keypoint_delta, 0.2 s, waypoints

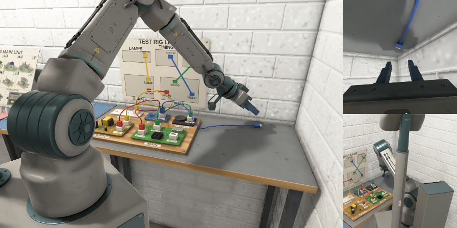R 308 322 779, 75 64 17, -24 2 97, 40. Base. Camera 1204, 0 40 92, 100 1 0

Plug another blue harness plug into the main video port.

R508514501498503499499501499 B500500500
